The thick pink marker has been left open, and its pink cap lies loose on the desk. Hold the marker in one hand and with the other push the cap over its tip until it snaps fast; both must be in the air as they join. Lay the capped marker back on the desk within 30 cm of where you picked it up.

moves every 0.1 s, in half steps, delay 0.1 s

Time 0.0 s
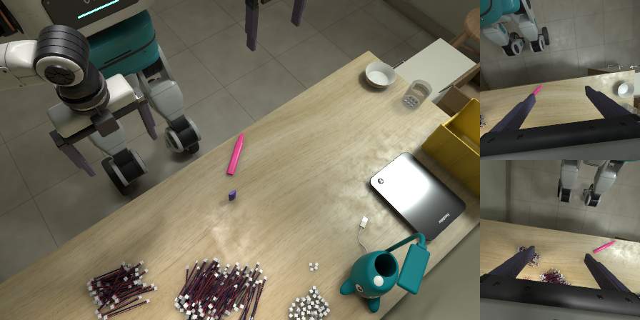C563 R445651334500600500580500559128e371596330 L526647412500600500580500559128e520583487

hold
R500504500 L500504500
R500516500e500516500 L500516500e500516500
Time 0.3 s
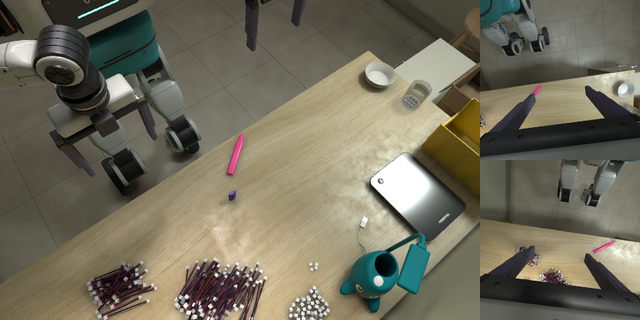C563 R445651334500600500580500559128e371596330 L526647412500600500580500559128e520583487

R500532500e500532500 L500532500e500532500
R500544500e500542500 L500544500e500542500
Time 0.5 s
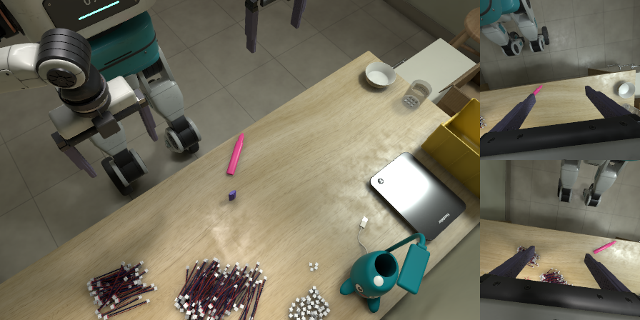C563 R445655334500600500580500559128e371600330 L526651412500600500580500559128e520587487

R500552500e499546498 L500552500e503544501
R500548500e499544498 L500548500e503544501
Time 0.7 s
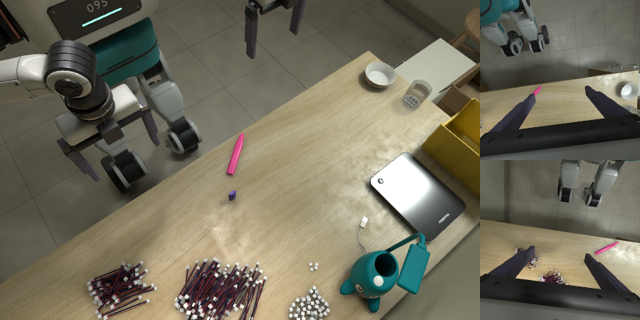C563 R445661334500600500580500559128e371605330 L525656412500600500580500559128e521592487

R500540500e500540500 L502540499e500540500
R500538500e500540500 L500538500e500540500
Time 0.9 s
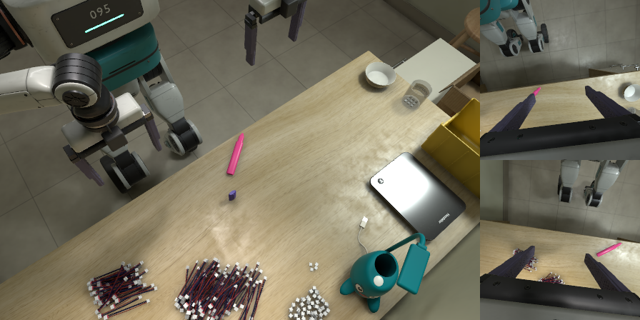C563 R445664334500600500580500559128e371607330 L526660412500600500580500559128e521594487

R500538500e500540500 L500538500e500540500
R500538500e500540500 L500538500e500540500
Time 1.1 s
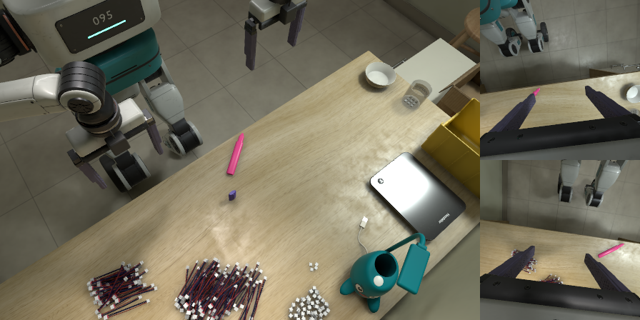C563 R445668334500600500580500559128e371612330 L526664412500600500580500559128e521598487

R500538500e500540500 L500538500e498540501
R500540500e500540500 L500540500e498540501
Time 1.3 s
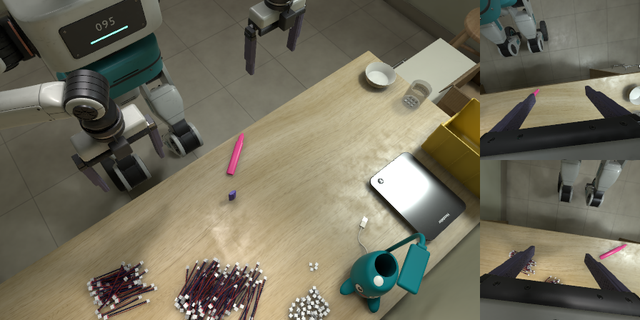C563 R445673334500600500580500559128e371616330 L526668412500600500580500559128e521603487

R500534500e501536502 L500534500e497538499
R500520500e502526504 L500520500e497528499
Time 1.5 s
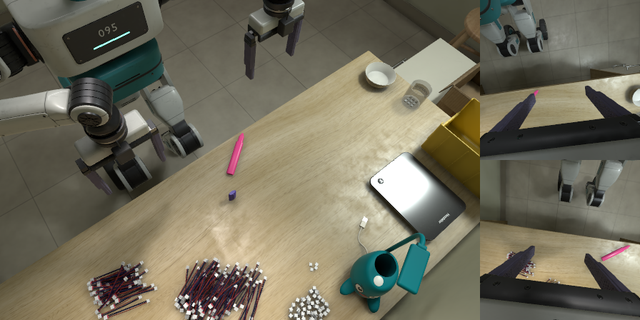C563 R445678334500600500580500559128e371622330 L526674412500600500580500559128e520609487

hold
hold
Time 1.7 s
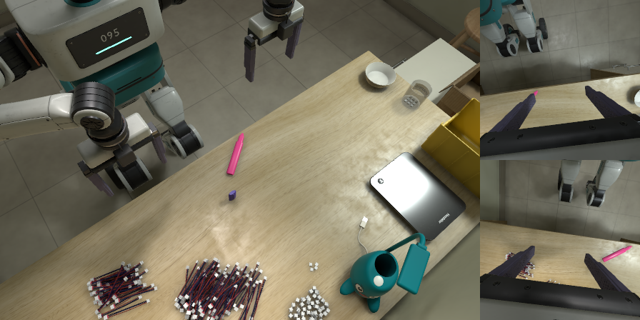C563 R445678334500600500580500559128e371624330 L526674412500600500580500559128e520611487

hold
hold
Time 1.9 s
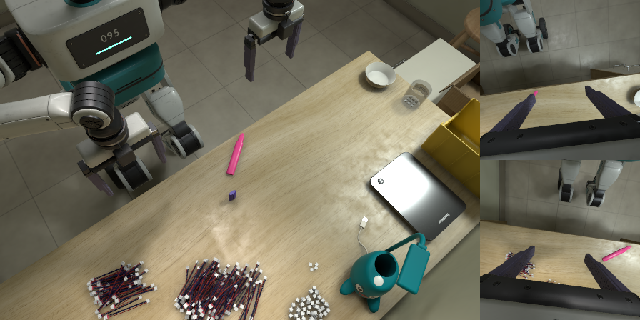C563 R445678334500600500580500559128e371624330 L526674412500600500580500559128e520611487

hold
R509504500502506499460 L497504495500502500460
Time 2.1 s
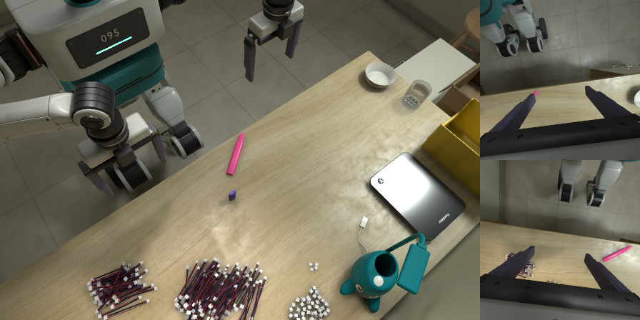C563 R445678334500600500580500559128e371624330 L526674412500600500580500559128e520611487

R519506502506512499460 L494506488497506499460
R533512503511520499460 L488510477496510500460
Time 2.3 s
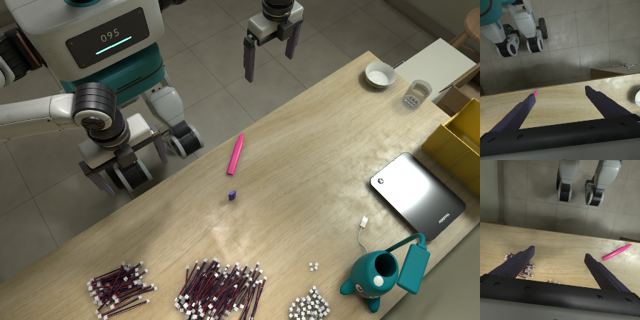C563 R447679334500600502583499556123e372624330 L525675411500600499582500558128e520611487

R547514503513528498460 L484514468495514498500
R553516502513534498460 L481518458493518499460
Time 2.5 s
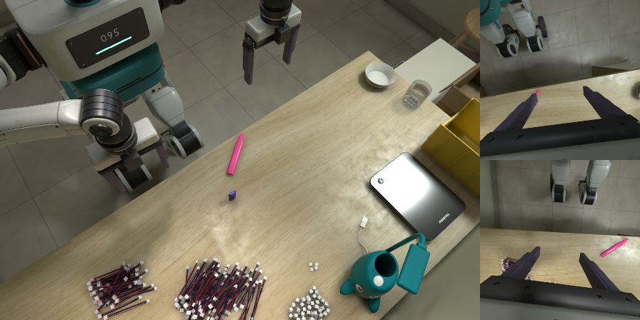C563 R452681334501600507588496547082e377625331 L523676408501600497584501554096e520610484

R554516504514534497474 L478522453491520500468
R554516504514534497500 L474522450490522498500
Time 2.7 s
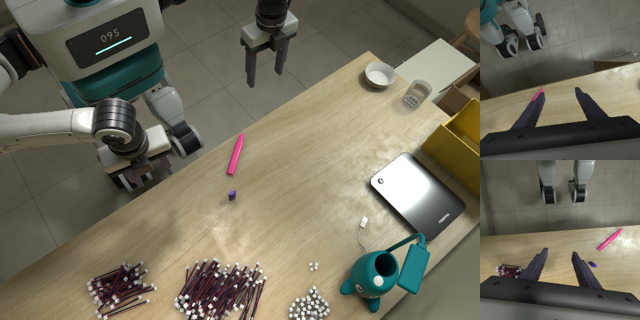C563 R456682335502599511593494537056e379626331 L522678404501600495587502549067e520610483

R555518503514534497500 L474522448490522498500
R555518503513534495500 L474522448490522498500
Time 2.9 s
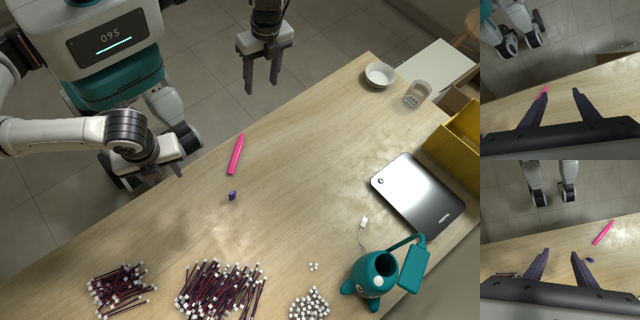C563 R462684335505599516597492525056e384628331 L519680398501600492591502541064e521610480

R555516503515534494500 L474522448490522498500
R555514503516534496500 L474522448491522500500
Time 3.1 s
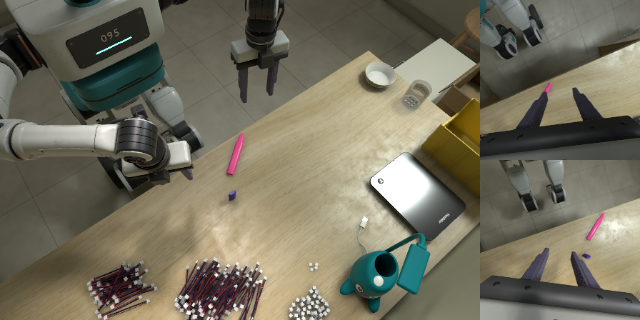C563 R470686336509597522599489508056e390631332 L515684391501599488595503531064e521610474

R557516502514536497500 L474524448491522500500
R557518502514536497500 L474522448490522498500
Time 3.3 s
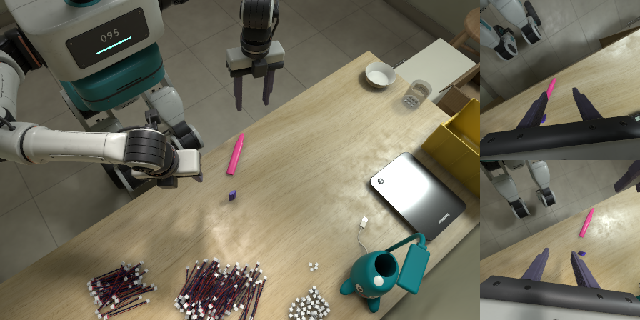C563 R476688336513596526599488494056e394633334 L512686385500599485597504523064e521610470

R555516501513534495500 L474522450490522498500
R556514500513534495500 L474522450488522499500
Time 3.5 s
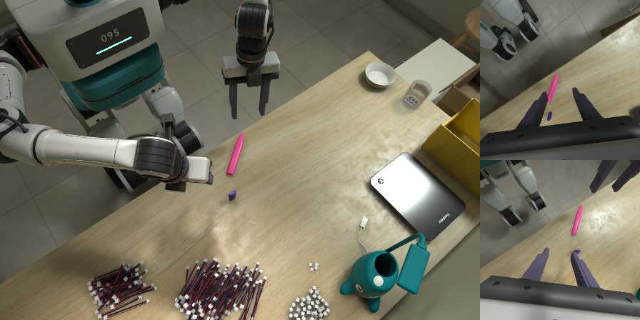C563 R480689336516594529598488483056e396635334 L510688381499598482599504517064e521610468

R557514502514534497500 L474524450488522499500
R555516501514534497500 L475524456490522498500
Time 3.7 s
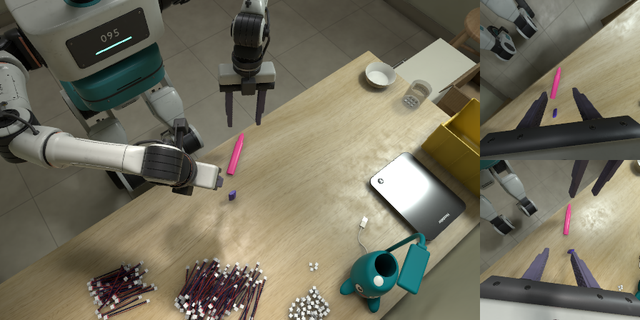C563 R488691336522592532594489467056e402638337 L507691375498597478600504506064e522611462

R549518500514534497500 L478526462491522500500
R538522501516534496500 L485530470491520500500
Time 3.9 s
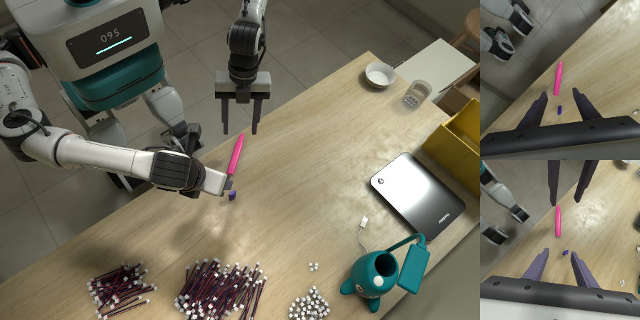C563 R493693336527590534589490455056e405640338 L504694370496597475600503497064e522613459

R530524501515534494500 L491534478490520498500
R521526501513534495500e477510482 L492534484490522498500
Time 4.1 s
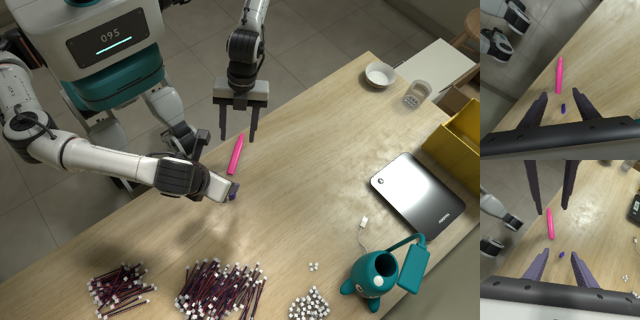C563 R497696337533588535582492443056e404643337 L503698368495596472599503490064e523615457

R518524500514534497500 L492534488492520497500
R515524499514534497500 L493530490493518499500
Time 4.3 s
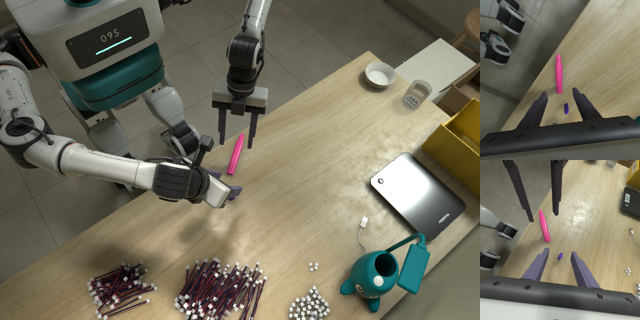C563 R498698337537586535576494435056e402643336 L502701366493595470599502483064e524616457

R513524498514532497500 L495526491493516499500
R509520500510524497500 L497518495496510500500
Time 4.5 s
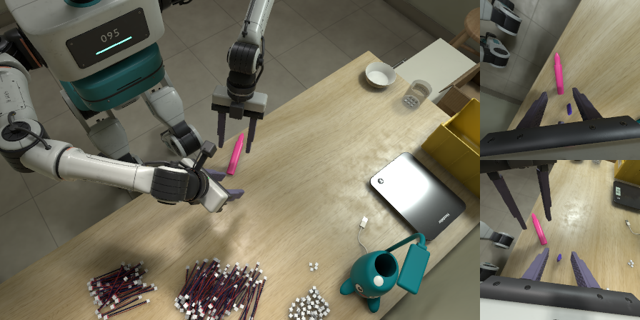C563 R500701336543583535564498424056e399645333 L502704365491594468597501475064e525619457

R507512501506514499500 L499510498497506499500
R504506498504506498500 L499504498
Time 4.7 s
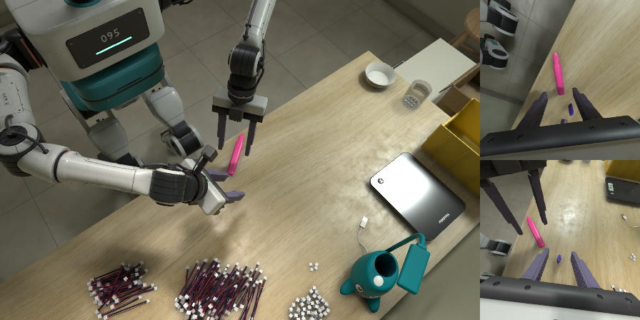C563 R501703336546582534560500420056e397646332 L501706365491594467596500473064e526620456

R502502499502502499500
hold
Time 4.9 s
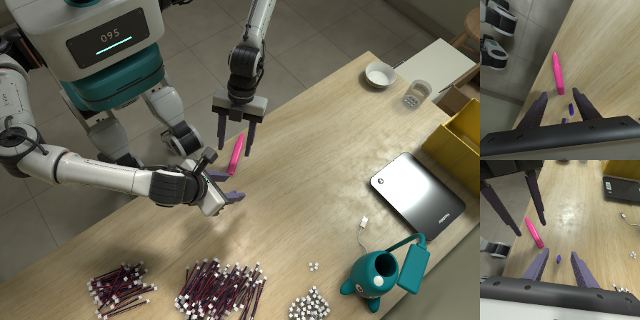C563 R501703336546582534559500419056e397646332 L501706365491594467596500473064e526620456

hold
R501508502 L500510500
R500520500 L500522500
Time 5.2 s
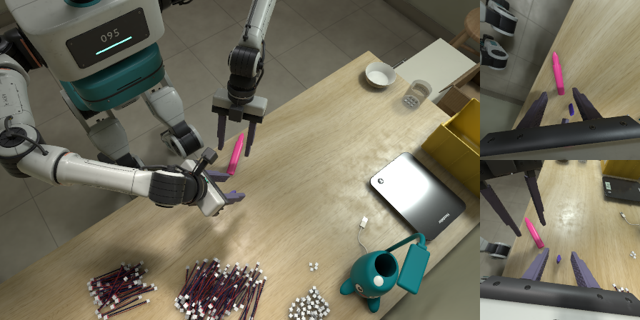C563 R501703336546582534559500419056e397647332 L501706365491594467596500473064e526620456

R500538500498498501500 L500536500
R500546500 L500546500
